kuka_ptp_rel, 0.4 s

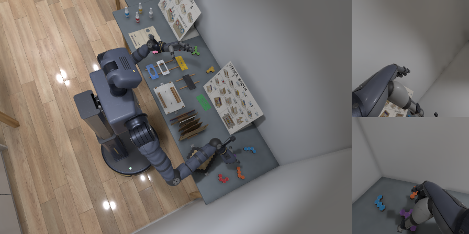R joints 13 47 -15 96 2 -75 121, 577 -502 917, 61 1 -79, 0 -100 -1, 66, tips 15 -9 124, 16 100 126, 6 44 75, -10 40 66, -21 39 59. L joints 5 20 7 126 88 -42 34, 480 138 1208, 13 -99 7, -94 -15 -32, 96, tips 15 12 123, 21 -106 124, 4 -106 125, -13 -107 122, -28 -104 102. Torso joints 762. Base. Camera 1 -520 2351, 22 27 -94, 90 -44 9

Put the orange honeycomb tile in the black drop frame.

R: PTP_REL {A1 5.61, A2 -3.44, A3 0.47, A4 -18.24, A5 -5.18, A6 2.92, A7 5.73}
R: GRIP(65.6)
L: PTP_REL {A1 -0.05, A2 -0.02, A3 0.01, A4 -0.01, A5 0.06, A6 0.00, A7 -0.09}
